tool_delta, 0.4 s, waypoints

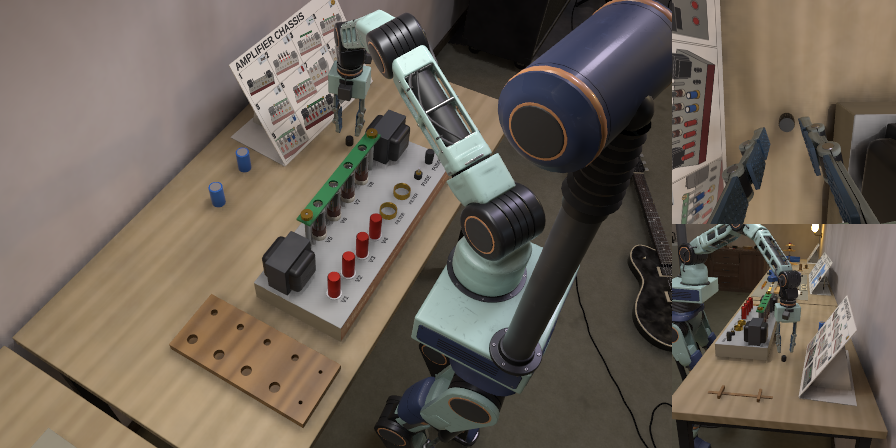R 29 1155 1233, 0 100 0, 96 0 -28, 40. Base. Camera 2040, 0 79 62, 100 0 0

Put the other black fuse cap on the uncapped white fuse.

R501504528500500500504 B500500500
